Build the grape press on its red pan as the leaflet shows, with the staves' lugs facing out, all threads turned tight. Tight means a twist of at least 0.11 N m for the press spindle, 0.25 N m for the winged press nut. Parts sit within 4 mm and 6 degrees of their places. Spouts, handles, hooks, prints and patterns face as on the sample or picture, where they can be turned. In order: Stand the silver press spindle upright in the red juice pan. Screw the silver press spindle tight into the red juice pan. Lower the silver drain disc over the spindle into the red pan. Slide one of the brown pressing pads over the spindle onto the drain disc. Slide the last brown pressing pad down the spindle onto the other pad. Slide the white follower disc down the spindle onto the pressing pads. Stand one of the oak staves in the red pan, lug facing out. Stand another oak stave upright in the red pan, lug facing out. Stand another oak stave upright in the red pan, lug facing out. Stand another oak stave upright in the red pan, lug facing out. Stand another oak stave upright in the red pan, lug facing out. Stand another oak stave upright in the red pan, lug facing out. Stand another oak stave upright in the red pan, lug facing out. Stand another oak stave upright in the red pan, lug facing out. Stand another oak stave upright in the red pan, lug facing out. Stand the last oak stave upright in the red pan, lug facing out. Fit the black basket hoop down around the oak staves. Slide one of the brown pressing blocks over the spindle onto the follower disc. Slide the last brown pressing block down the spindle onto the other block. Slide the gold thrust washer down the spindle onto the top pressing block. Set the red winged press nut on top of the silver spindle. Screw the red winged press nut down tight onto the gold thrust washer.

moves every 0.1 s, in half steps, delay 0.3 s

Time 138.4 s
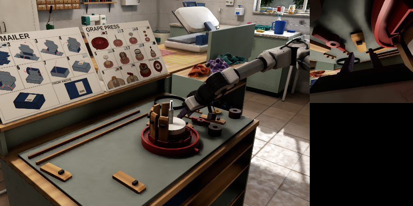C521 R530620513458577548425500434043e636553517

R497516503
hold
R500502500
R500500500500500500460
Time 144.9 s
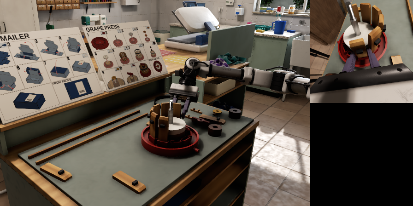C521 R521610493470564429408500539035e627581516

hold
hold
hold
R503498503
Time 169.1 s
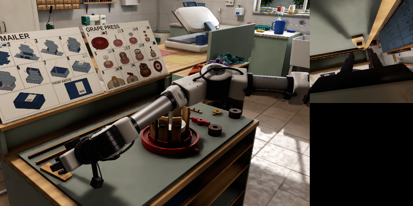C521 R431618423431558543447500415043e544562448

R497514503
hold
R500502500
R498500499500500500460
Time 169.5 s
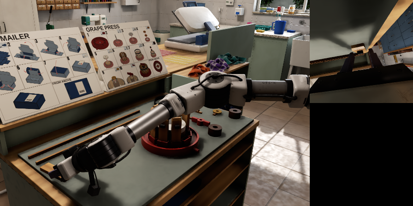C521 R429624424431558544446500416043e543566445

R500502500500500500460
R500502500500500500460
hold
R500500500500500500465
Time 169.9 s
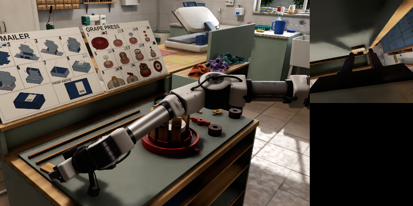C521 R429625424431558544446500416043e543567445

R500500500
hold
hold
hold
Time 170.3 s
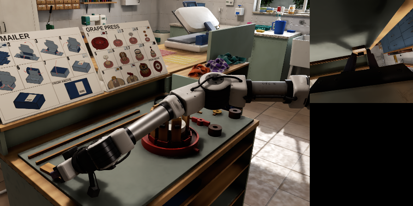C521 R429625424431558544446500416030e543567445

hold
R502494501500498500500
R506488502499494497500
R519478505495482492500
R538472507493468485500
R562464512491448473500
R584462514490432462500
R598462517494424459500
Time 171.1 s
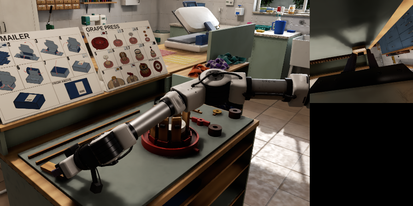C521 R430623425430560539451500413030e544564450

R603464516498420459500
R608466520503418456500
R613464524509416457500
R617462530518414457500
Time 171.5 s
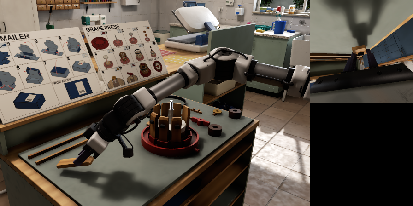C521 R447616428436577506494502400030e556553476

R620458533523412460500
R620458537531410462500
R621456542538410467500
R618454545541410475500
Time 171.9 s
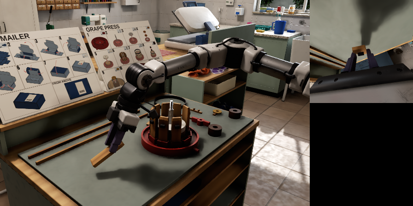C521 R470608433466593483551503414030e567547489

R615454546545410480500
R611456547546410489500e551456523
R606456549548412496500e564472536
R600468547547414504500e579474541
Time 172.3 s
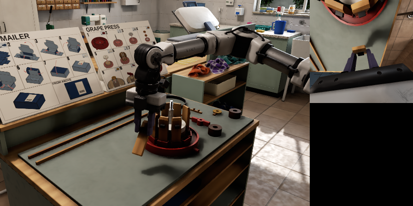C521 R495599442496600497593503463030e574538492

R594484545545416510500e588496551
R582504538539422514500e593518555
R567522533532434518500
R545528527522450515500
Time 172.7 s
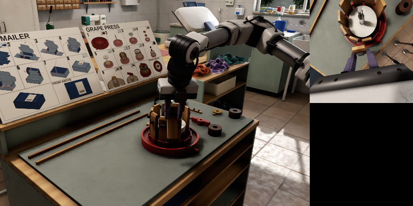C521 R517591452490596528596503527030e587530499

R523524525514466509500
R500518523507480505500
R485514522503492503500
R482508519
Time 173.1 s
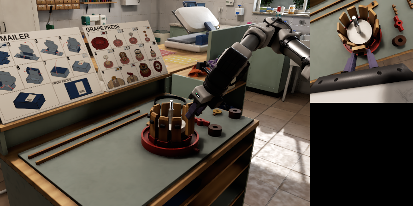C521 R531594459462584538572501570030e607533509

R487504512
R494502506
R497500501
hold
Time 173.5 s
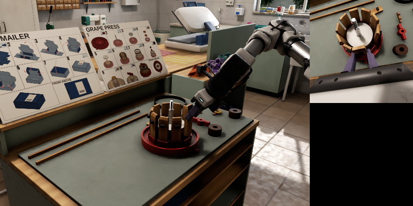C521 R530597463457582537565500576030e612535511

hold
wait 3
R497504501502498501500
R497510501
R500514500504500501500
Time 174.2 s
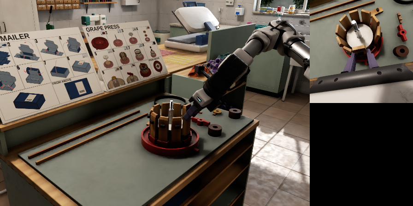C521 R529598464457582537565500576030e612535511

R500518500503500503500
R500518500
R500520500502500501500
R500522500
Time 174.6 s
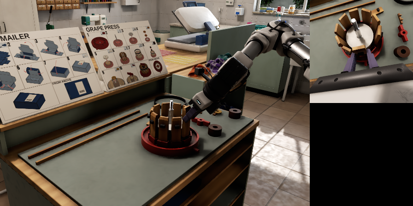C521 R529600464456581539565499576030e611536511

R500532500
R499538502
R499542504
hold
